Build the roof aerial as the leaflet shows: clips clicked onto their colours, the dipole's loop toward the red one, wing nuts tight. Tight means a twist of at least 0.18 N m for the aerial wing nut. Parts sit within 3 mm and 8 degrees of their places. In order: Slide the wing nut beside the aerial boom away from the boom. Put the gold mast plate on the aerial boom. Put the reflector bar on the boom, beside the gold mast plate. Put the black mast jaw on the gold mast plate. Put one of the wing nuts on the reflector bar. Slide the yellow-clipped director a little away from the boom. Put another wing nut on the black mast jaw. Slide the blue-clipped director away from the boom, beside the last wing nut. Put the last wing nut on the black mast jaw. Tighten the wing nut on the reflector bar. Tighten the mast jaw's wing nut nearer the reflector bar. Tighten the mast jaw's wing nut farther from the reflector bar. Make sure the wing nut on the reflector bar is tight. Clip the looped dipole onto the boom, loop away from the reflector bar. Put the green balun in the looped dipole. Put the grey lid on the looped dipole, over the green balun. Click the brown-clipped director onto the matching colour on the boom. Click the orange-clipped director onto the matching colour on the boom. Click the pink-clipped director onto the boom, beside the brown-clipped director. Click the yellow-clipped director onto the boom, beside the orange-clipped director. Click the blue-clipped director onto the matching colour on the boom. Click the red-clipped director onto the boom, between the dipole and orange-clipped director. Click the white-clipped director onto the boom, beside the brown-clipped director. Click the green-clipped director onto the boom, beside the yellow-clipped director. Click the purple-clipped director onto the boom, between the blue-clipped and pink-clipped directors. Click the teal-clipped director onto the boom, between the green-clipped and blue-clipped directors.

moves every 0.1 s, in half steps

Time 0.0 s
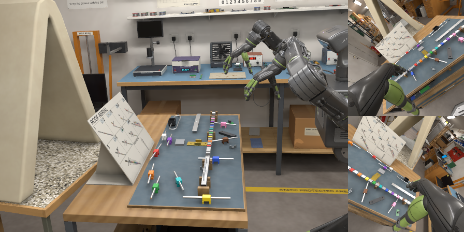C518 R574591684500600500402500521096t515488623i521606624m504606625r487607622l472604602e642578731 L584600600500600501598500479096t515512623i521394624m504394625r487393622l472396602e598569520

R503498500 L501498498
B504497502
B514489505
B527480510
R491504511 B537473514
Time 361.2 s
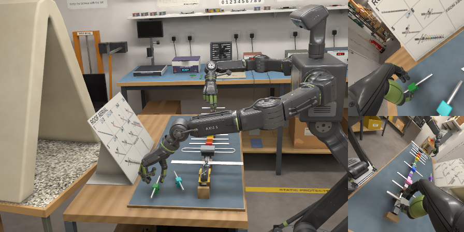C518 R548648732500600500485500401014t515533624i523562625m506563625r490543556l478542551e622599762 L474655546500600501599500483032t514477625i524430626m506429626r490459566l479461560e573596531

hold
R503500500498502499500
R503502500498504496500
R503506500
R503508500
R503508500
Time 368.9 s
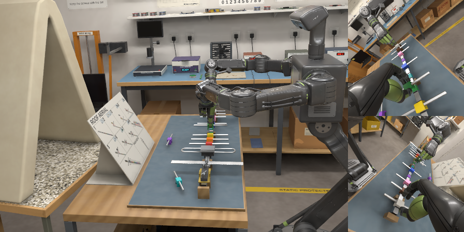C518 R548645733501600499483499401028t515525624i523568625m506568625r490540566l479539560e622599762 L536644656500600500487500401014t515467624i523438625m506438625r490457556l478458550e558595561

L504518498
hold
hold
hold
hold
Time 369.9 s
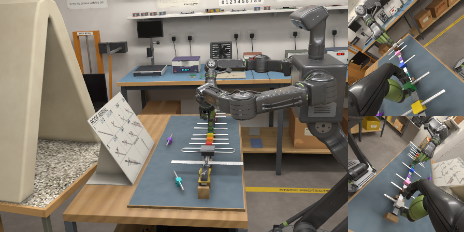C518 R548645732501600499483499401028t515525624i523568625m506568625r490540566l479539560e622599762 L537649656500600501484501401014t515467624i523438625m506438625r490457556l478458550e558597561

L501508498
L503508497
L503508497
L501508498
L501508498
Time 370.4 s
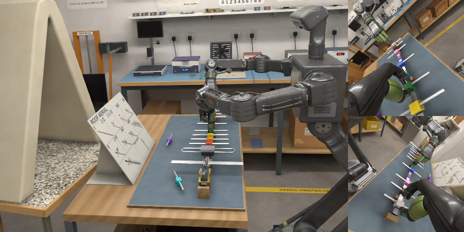C518 R548645732501600499483499401028t515525624i523568625m506568625r490540566l479539560e622599762 L537651656500600501484501401014t515467624i523438625m506438625r490457556l478458550e558599562

L501508498
L503510497
L503514497
L501518498
L503522497
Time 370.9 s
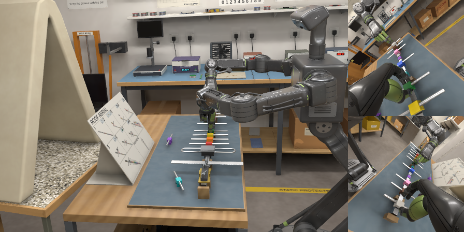C518 R549645732501600499483499401028t515525624i523568625m506568625r490540566l479539560e622599762 L537652656500600501485501401014t515468624i523439625m506439625r490457556l478458550e558600562

L503526497
L501528498
L501498498
hold
hold
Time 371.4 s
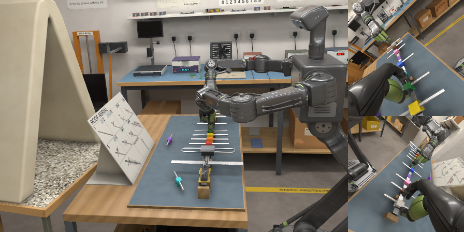C518 R548645733501600499483499401028t515525624i523568625m506568625r490540566l479539560e622600762 L537652656500600501484501401014t515469624i523439625m506439624r490457556l478458550e558600562

L503498497
hold
hold
L503498497
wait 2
R490498484500506500500t500498500i500502500m500502500 L503496497t502486496i499506498m500506498
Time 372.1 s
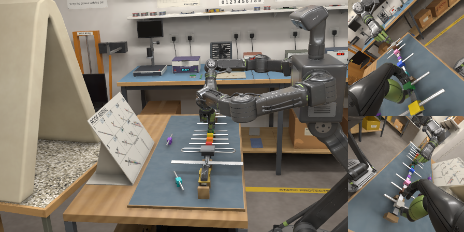C518 R548645732501600499483499401028t515525624i523568625m506568625r490540566l479539560e622599762 L537652656500600501484501401014t514468624i523439625m506439625r490457556l478458550e558600562

R478500467500514500500 L503494497t500501500i500501500m500501500
R460502446502528501500m500502500 Lt500502500i500498500m500498500
R444502427502542501500 L500492497t500504500i500496500m500496500
R433504412500552500500 L501478496t500505500i500494500m500494500r500501502l500501501
R424504404502558501500e449500474 L499464492500498500500i500494500m500495500r500502506l501502505
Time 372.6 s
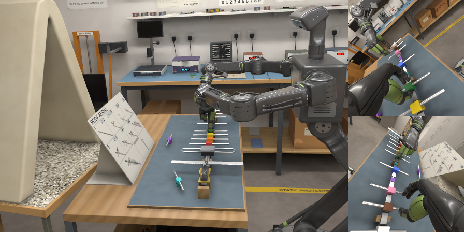C518 R534647715502600499450500414032t515523624i523570625m506570625r490540566l479539560e616601759 L537649655500600501485501401025t514474625i523433625m506434625r490458557l478459551e558599561

R420504400502560501500e441492467 L489452467500488500500t501502500i501497500r500501505l500501504
R420504400500560503500e435492459 L476448434500476500500r500501503l501502504
R421504399500560503500e429492448 L464458407500456500500m501500500r500500502l500501504
R421502399503560503500e418488433 L459474392500440500500r500500502l501501504
R420504400503560503500 L457486388500432500500r500500502
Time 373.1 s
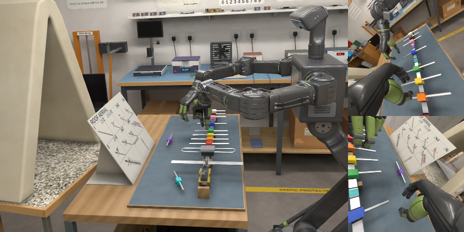C518 R514648691501600499414500449032t515523624i523570625m506570625r490540566l479539560e597598746 L529639637500600501516501401028t515475625i524431625m506432625r490459562l478461558e564591544

R421506402503560503500 L457492388500432500500r500500502e547482422
R420506403500562503500 L455494388500432500500r500500502l500500501e549482429
R420510406500560503500 L455498388500432500500r500500502e547488440
R429516414503554503500 L457500388500432500500e544496450
R441518427504546501500 L457498388500432500500e538500459
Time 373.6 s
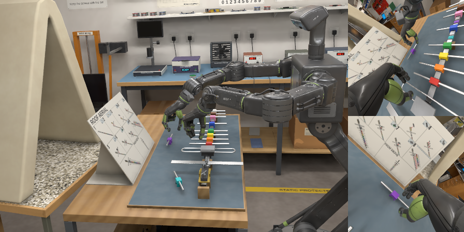C518 R491652663500600500400500504032t515523624i523570625m506570625r490540566l479539560e577598715 L515639602500600502577501436028t515475625i524431625m507432625r490459565l478461559e578588525

R463518454502530501500 L458496391498432499500r500500501e533494468
R485522481500514503500 L456498392498432499500
R497518500 L458500394497432500500
L456502392499432502500
L456516392499432502500
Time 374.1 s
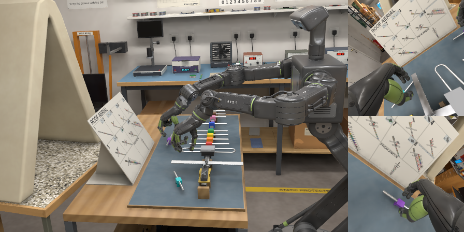C518 R487656658499600500401499514032t515523624i523570625m506570625r490540566l479539560e573600701 L502640572499600502600501495028t515475625i524431625m507432625r490459566l478461559e585588519

L456528395500438500500
L466546417500458500500e492512506
R503498503500502500500 L478562443497478500500e493512505
R503498503 L491556474497492500500
R503498503500500500500 L500540494
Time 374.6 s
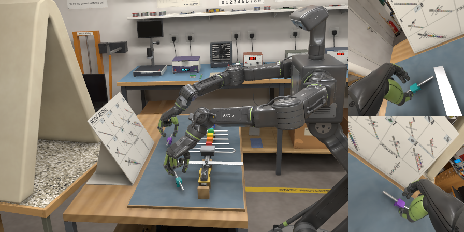C518 R487656658499600500401499515032t515523624i523570625m506570625r490540566l479539560e573600701 L495653555500600502597500523028t515475625i524431625m507432625r490459566l478461559e585592519

L503518503
hold
hold
hold
R503508503500504500500 Le497492503
R503518503500508500500
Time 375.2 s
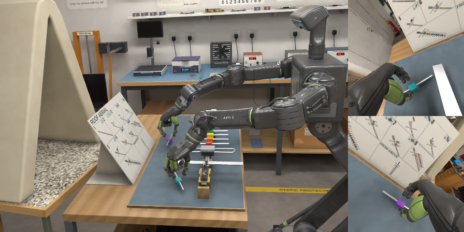C518 R487656658499600500401499515032t515523624i523570625m506570625r490540566l479539560e573600701 L496655555500600501597500523028t515475625i524431625m507432625r490459566l478461559e585592519

R502522501499506502500
R504524501
R503510503500502500500
hold
hold
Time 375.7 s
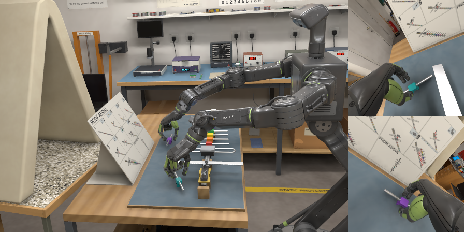C518 R487661658500600500402500519032t515523624i523570625m506570625r490540566l479539560e574602699 L495655555500600501597500523028t515475625i524431625m507432625r490459566l478461559e584592519

hold
hold
hold
R503496503
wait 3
Rt500505500i500495500m500495500
hold
Rt500505500i500495500m500495500
Rt500504500i500495500m500495500
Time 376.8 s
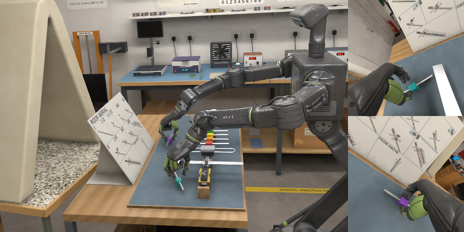C518 R487661658500600500402500519021t515529624i524565625m506565625r490540566l479539560e574602699 L495655555499600501597500523028t515475625i524431625m507432625r490459566l478461559e584592519

Rt500504500i500495500m500495500
Rt500504500i500495500m500494500
Rt500501500i500499500m500499500
Rt501510497i499495498m500495497r500500499l500500499
Rt502520493i499491496m499491495r500500497l500500497
Rt503526490i498488495m499488494
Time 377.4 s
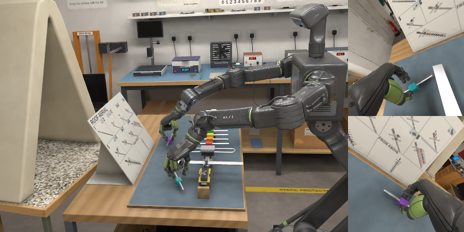C518 R487661658500600500402500519016t515530624i524561625m506561625r490540565l479539559e574602699 L495655555499600501597500523028t515475625i524431625m507432625r490459566l478461559e584592519

R502488501r500500497l501500497
R502472501i498488496m500488495r500500497l501501498
R509450505499492502500i498487496l501501498
R521430513500478500500r500500497l500500498
R539428526500460500500
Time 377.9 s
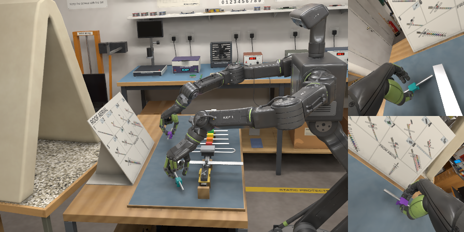C518 R488651659499600500401499512014t515532624i523561625m507561625r490540560l479540555e574597705 L495655555500600501597500523028t515475625i524431625m507432625r490459566l478461559e584592519

R561444540500444500500r500501497l500500498e531474607
R576462550500436500500
R583474551498434499500
R585486551498432499500t502524491r499501498l500501498
R584494553498432499500
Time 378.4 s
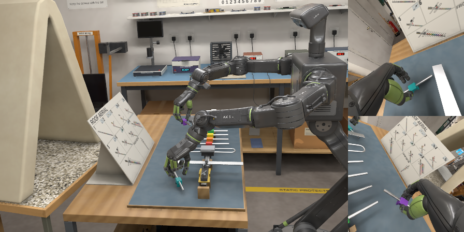C518 R507642672499600500410499456014t515532624i523561625m507561625r490541557l479540552e586595734 L495655555499600501597500523028t515475625i524431625m507432625r490459566l478461559e584592519

R586496554498432499500
R586498554498432499500r500502499l500501499
R586502554498432499500
R586504554498432499500e545508540
R580508552500436497500e543508533
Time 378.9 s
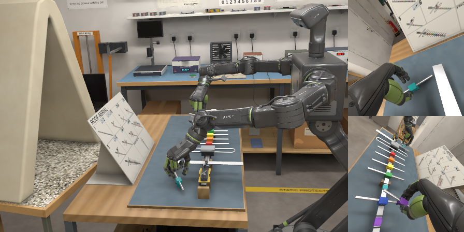C518 R530642686498600500454499411014t515532624i523561625m507561625r490543556l478542550e602598750 L495655555500600501597500523028t515475625i524431625m507432625r490459566l478461559e584592519

R574510546500444497500
R556516533498456499500
R532524521498474499500
R515522510500488497500
R506510502
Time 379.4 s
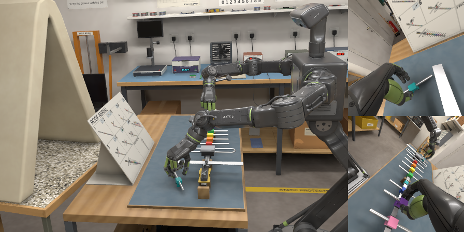C518 R542647694499600499485499401014t515532624i523561625m507561625r490543556l478542550e608601754 L495655555500600501597500523028t515475625i524431625m507432625r490459566l478461559e584592519

hold
hold
hold
R503500500502502501500
R504502498503504503500
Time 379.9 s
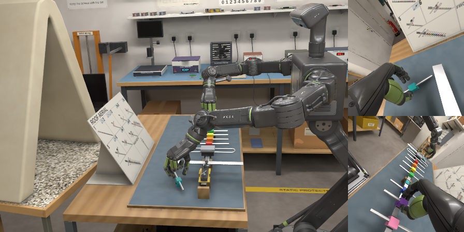C518 R542648694499600500485500401014t515532624i523561625m507561625r490543556l478542550e608601754 L495655555499600501597500523028t515475625i524431625m507432625r490459566l478461559e584592519

R506504500502504504500
R504506501
R503508503500502500500
R502508501
R501510498
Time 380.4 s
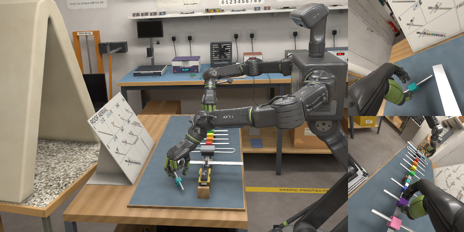C518 R542650694498600501483500401014t515532624i523561625m507561625r490543556l478542550e609602755 L495655555499600501597500523028t515475625i524431625m507432625r490459566l478461559e584592519

R503510500
R502508501
R502508501
R504508501
R504512501
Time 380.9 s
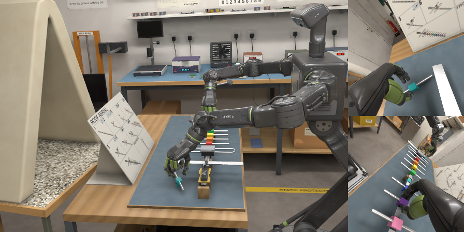C518 R542652693498600501483500402014t514532624i523561625m507561625r490543556l478542550e609603755 L496655555499600501597500523028t515475625i524431625m507432625r490459566l478461559e584592519

R504516501
R504518501
R503522503
R503524503
R502498501500500500500
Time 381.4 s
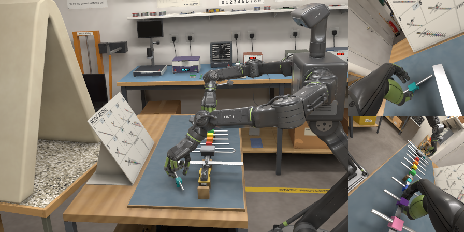C518 R542652693497600500483500402014t514532624i523561625m507561625r490543556l478542550e609604754 L496655555499600501597500523028t515475625i524431625m507432625r490459566l478461559e584592519

hold
hold
R504500501500500500500
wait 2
R504498501
R504498501501500498500
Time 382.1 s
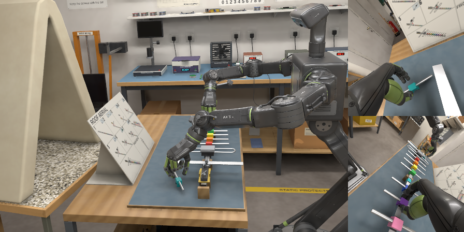C518 R542652693497600500483500402014t514532624i523561625m507561625r490543556l478542550e609604755 L495655555499600501597500523028t515475625i524431625m507432625r490459566l478461559e584592519

hold
hold
R504496501t501513496i499494498m499494497 L503508505t500502500i500498501m500498501
Rt501500500i500499500m500499500 L503518508
Rt500498500i500502500m500502500 L505522507i500499500m500498500
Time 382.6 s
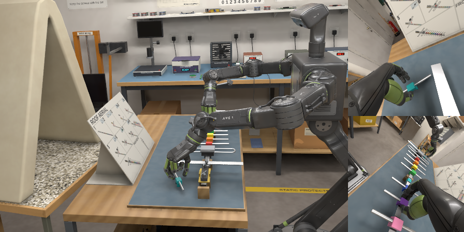C518 R542652693498600501483501402016t514531624i523561625m507562625r490543556l478542550e609603755 L495657556499600501597500522031t515476625i524430626m507431626r490459566l478461559e584592520

R503494503t500496500i500504500m500504500 L504520501499500502500
R503482503t500495500i500506500m500506500r500499502l500499501 L503512500
R502468501t501496500i500506500m500506500r500497503l501498505
R500464500i500503500m500503500r500499505l500498504
R503470500r500499503l501499506
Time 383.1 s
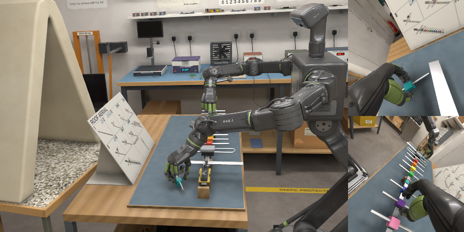C518 R542647694498600501483501402028t515525624i523569626m507569625r490541559l478540554e609602755 L496660556499600501597501522032t515477625i524430625m507430625r490459566l478461559e584594520

R503480500r500501505
R502492501r500499505l501499504
Rr500499505l500500502
hold
Rl500500501
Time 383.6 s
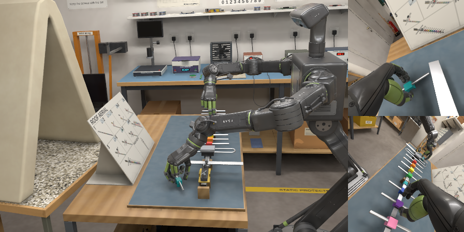C518 R542645694498600501483501402029t515525624i523568625m507569625r490540566l478539559e609601755 L496661556499600501597501522032t515477625i524430625m507430625r490459566l478461559e584594520

hold
Lt500494500i500504500m500505500
hold
Lt500494500i500504500m500505500
Lt500495500i500504500m500505500
Lt500496500i500504500m500505500
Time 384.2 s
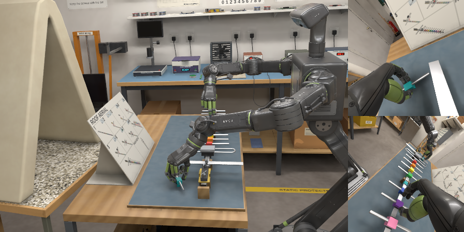C518 R542645694498600501483501402029t515525624i523568625m507569625r490540566l479539560e609601755 L496661556499600501597501522020t515470625i524435625m507436625r490459566l478461559e584594520

Lt500495500i500504500m500505500
Lt500500499m499500500
Lt501490497i499504499m499505498r500500499l500500499
Lt502480493i498508497m499509495r500500497l501500498
Lt503473490i498511496m500513494l501499497
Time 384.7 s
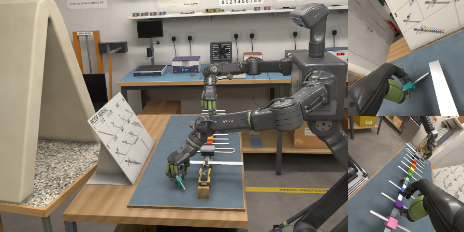C518 R542645693498600501483501402029t515525624i523568625m507569625r490540566l479539560e609601755 L496661556499600501597501522015t515468624i524437625m506438625r490459565l479461559e584594520

R503496508 L502488501r500500497
R504494520 L502472501t502475491i499512496r500500497l501500497
R508490539 L505446507500504500500r500500497l500500498
R512486559 L509418514500512500500r500500497l500500498
R515484571 L518410537500526500500r500500497l500500498
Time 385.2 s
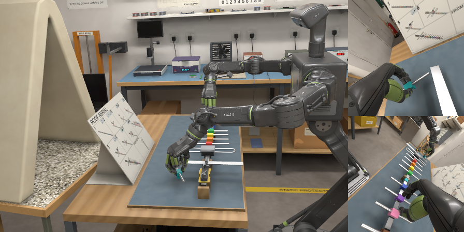C518 R543643701498600501483501402029t515525624i523568625m507569625r490540566l479539560e613600757 L496650557499600501598501518014t516467624i524438625m507438625r490459560l479460555e585591519

R515484574e528486517 L529420573500544500500e503472500
R511486563 L539442598500554500500r500499497l500499498e497476503
R507490543 L544462611500556500500
R504494522 L544480616501556498500
R503494508 L546490618501558498500
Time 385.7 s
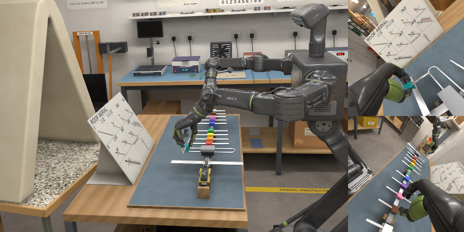C518 R546640716498600501483500402028t515525624i523568625m507569625r490540566l479539560e618598761 L506636583499600501596501471014t516467624i524438625m507438625r490459557l478459552e584586520

R502496501 L546496618500558500500r499499499l500499499
L547496619500556500500e461494538
L547496619501556498500e456494547
L549498617501556498500e456502550
L547500616501556498500e454504558
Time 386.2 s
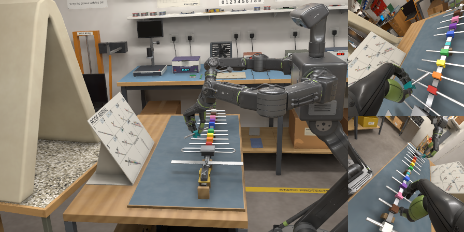C518 R545640716498600501483501402028t515525624i523568625m507569625r490540566l479539560e619598761 L517636613500600500571500430014t516467624i524438625m507438625r490458556l478459551e573586531

L546498618503556500500e451506571
L546498618502556501500e451510580
Re500498500 L547500616500556500500e454510585
L547504616500556500500e458514596
L548510615501556498500e463522603
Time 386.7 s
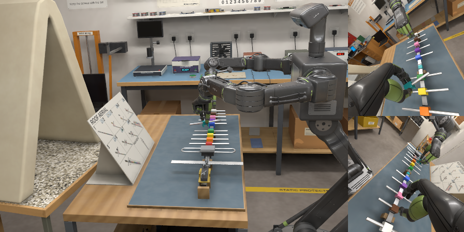C518 R545640716498600501483501402028t515525624i523568625m507569625r490540566l479539560e619597761 L531637649500600500520500402014t516467624i524438625m507438625r490458556l478458551e560588553

L544518605503552500500e472528601
L537532588502542501500
L525540559502530501500
L513538525502516501500
L504526501
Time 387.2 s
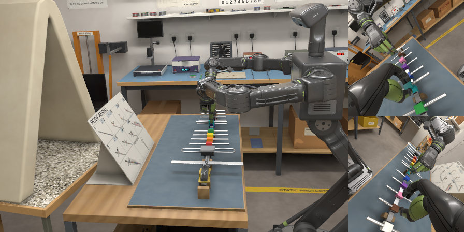C518 R545640716498600501483501402028t515525624i523568625m507569625r490540566l479539560e619597761 L539645669500600500485500401014t516467624i524438625m507438625r490458556l478458551e556595573

hold
hold
hold
hold
hold
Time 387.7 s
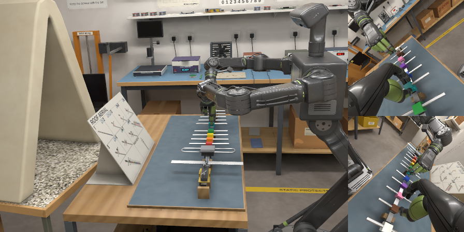C518 R545640716498600501483501402028t515525624i523568625m507569625r490540566l479539560e619597761 L539647669500600501485501401014t516467624i524438625m507438625r490458556l478458551e556596573

hold
R501498496 L501498496
hold
R501498496
hold
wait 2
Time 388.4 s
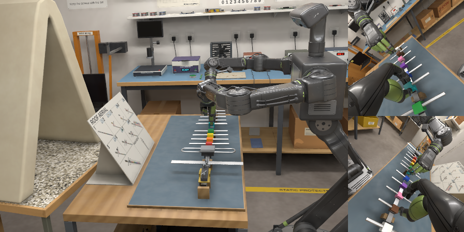C518 R545640716498600501483501402028t515525624i523568625m507569625r490540566l479539560e618597761 L539647669500600501485501401014t516467624i524438625m507438625r490458556l478458551e556596573

L501498496502502501500
L502500494502504504500
L501504496
L501508496
L501508498
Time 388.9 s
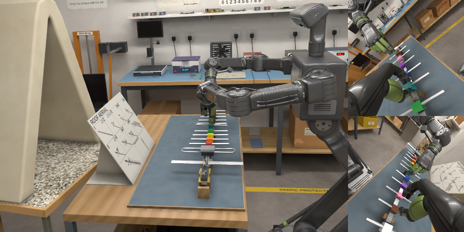C518 R545640716498600501483501402028t515525624i523568625m507569625r490540566l479539560e618597761 L539649668498600501484501401014t516467624i524438625m507438625r490458556l478458551e556597572

L501508498
L503508497
L503508497
L503508497
L501508498
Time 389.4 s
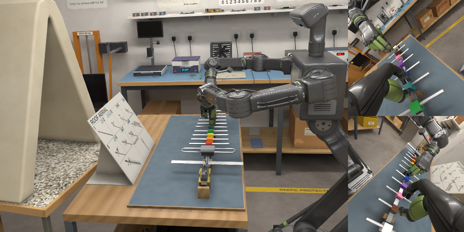C518 R545640716498600501483501402028t515525624i523568625m507569625r490540566l479539560e618597761 L539651668498600502484501401014t515467624i524438625m507438625r490458556l478458551e556599572

L503510497
L503514497
L503516497
L503520497
L503524497
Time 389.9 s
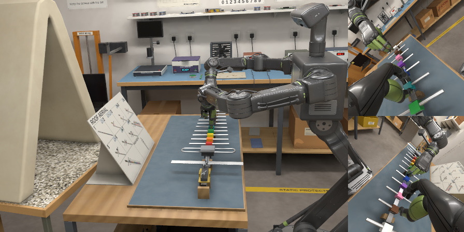C518 R545640716498600501483501402028t515525624i523568625m507569625r490540566l479539560e618597761 L539652668498600502484502401014t515467624i524438625m507438625r490458556l478458551e557600572

L501526496
L501498498500500500500
hold
L501500498
L503500497500500500500
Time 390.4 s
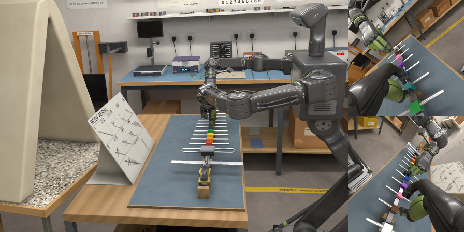C518 R545640716498600501483501402028t515525624i523568625m507569625r490540566l479539560e618597761 L539651669498600502484502401014t515468624i524438625m507438625r490458556l478458551e557600572

L503500497
hold
hold
L503498497
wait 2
R517490496t500494500i500506500m499506500 L503496497t501483494i498507498m499508497r500499500
R534478492 Lt500496499i500502499m500502499r500499500
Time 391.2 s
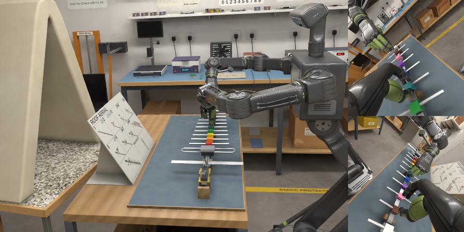C518 R547639716498600501483501402034t515522624i523571626m506572625r490540566l479539560e619597761 L539651668498600502484502401015t515468624i524438625m507438625r490458556l478458551e557600572

R556464491 Lt500502500i500499500m500499500r500501500
R576452487m500501500 L503494497t500504500i500497500m500497500r500501500
R583448485 L505482497t500506500i500494500m500494500r500501501l500500501
R577452485 L510468495t500506500i500493500m499494500r500501504l500500503
R557462489 L528452493500500500500t500503500i500497500m499497500l500501503
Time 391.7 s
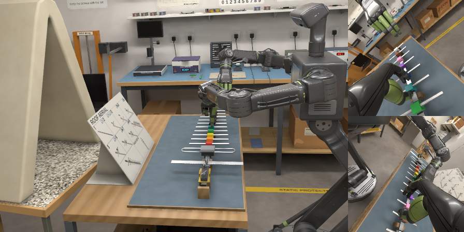C518 R567627713497600501483501402040t515519624i523574626m506574625r490540566l479539560e634593766 L540647668498600502484502401029t515475625i524431625m507431625r490459559l478459553e556598571

R536476492 L548440491r500501507l501502505
R518488495 L566430489l501501503e500452479
L577428485r500500504l500500503e502450480
L574434485r500500502l500500502e503454484
L564446487r500500502
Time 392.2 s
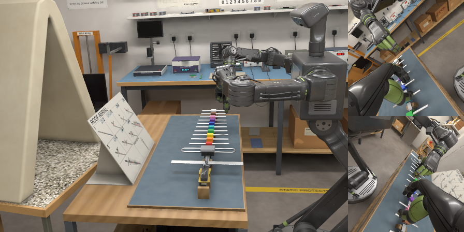C518 R570626712498600501483500402040t515519624i523574626m506574625r490540566l479539560e638592767 L558629665498600502484501401028t515475624i524431625m506431625r490460565l478460558e557586566

L548462491
L528472495l501500501
L514488496
L505496497
Ll500501501
